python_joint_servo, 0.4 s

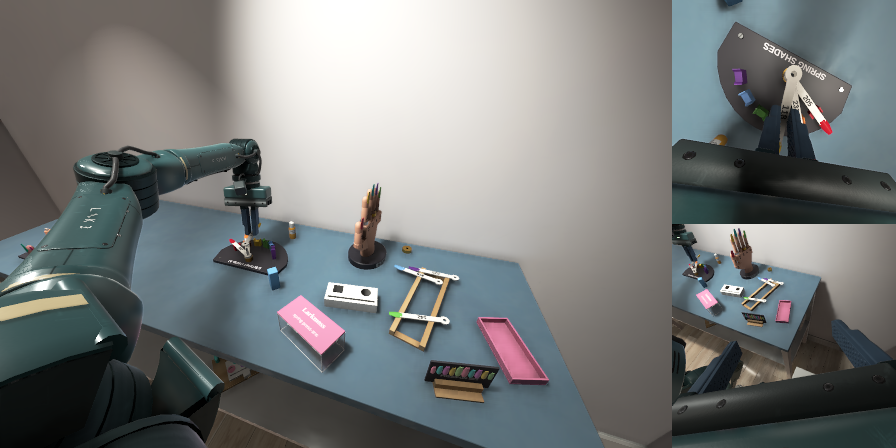R joints 100 105 -45 130 -46 75 -11, 285 -283 355, 60 57 -56, 74 -66 12, 110. L joints 108 63 -120 51 -72 97 -165, 443 572 74, -19 -12 -97, -50 86 0, 10. Torso joints 268. Base. Head 35 31. Camera 103 52 440, 70 49 -51, 57 -82 0
right.servo_j([1.747, 1.831, -0.783, 2.277, -0.805, 1.301, -0.191])
right.gripper.move(0.110)
left.servo_j([1.883, 1.108, -2.093, 0.888, -1.250, 1.691, -2.883])
left.gripper.move(0.010)
torso.move(0.268)
base.move(0.000, 0.000, 0.000)
head.move(0.610, 0.539)

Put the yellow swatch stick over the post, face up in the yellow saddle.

left.servo_j([1.870, 1.102, -2.093, 0.887, -1.254, 1.675, -2.887])
left.gripper.move(0.000)
